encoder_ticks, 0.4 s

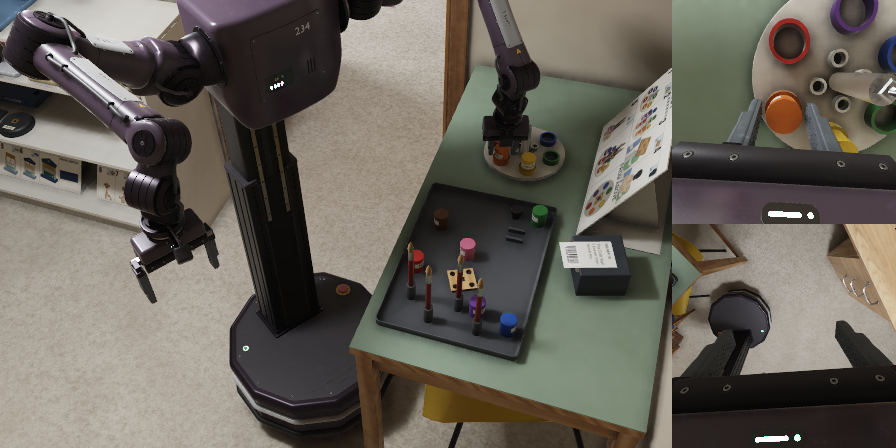R joints -11 132 8 105 -71 38 119, 424 -419 429, 0 0 -100, 0 -100 0, 110. L joints 70 86 -118 95 -54 -13 -119, 242 525 52, -19 16 -97, 63 77 0, 46. Torso joints 914. Base. Camera 1310 -626 1447, -59 35 -73, 57 82 -8
1924,3548,2138,3246,1239,2475,3400,110,2844,3022,703,3134,1433,1901,689,46,914,0,0,2048

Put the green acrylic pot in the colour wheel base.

1925,3548,2137,3246,1239,2475,3400,110,2861,3044,722,3160,1397,1893,692,46,914,0,0,2048
